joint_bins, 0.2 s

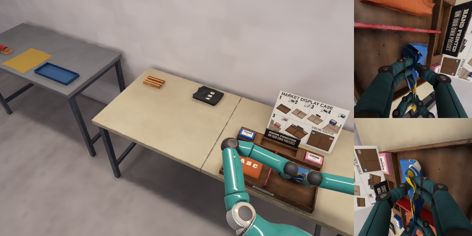R joints 132 44 -95 110 67 -75 -80, 556 -5 922, 59 0 -80, -80 -2 -59, 0, tips 0 -9 147, 12 6 148, -12 6 148. L joints 121 64 -86 123 -117 78 92, 547 109 926, 59 0 -81, 81 0 59, 0, tips 0 10 147, 12 -6 148, -12 -6 148. Torso joints 385. Base. Camera -468 215 2176, 61 36 -71, 50 -87 -1

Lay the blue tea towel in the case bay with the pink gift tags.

128 126 120 137 119 130 143 1 128 128 128 128 128 128 128 128 128 123 127 123 138 115 129 140 0 128 128 128 128 128 128 128 128 128 129 128 128 128
